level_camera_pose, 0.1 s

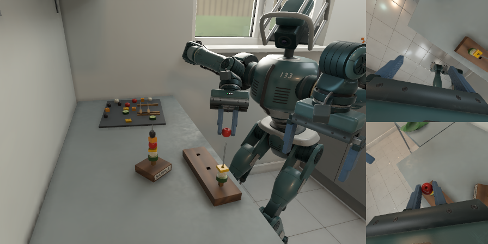R 133 302 596, -13 70 -70, -98 1 19, 27. L 285 276 417, 0 100 0, -59 0 80, 110. Base. Camera 508, 1 42 91, 100 -3 0
R533575399487570430402501519027 L571569354500600500441500580110 B500500500

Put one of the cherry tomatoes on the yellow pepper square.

R533576395487570430402501519025
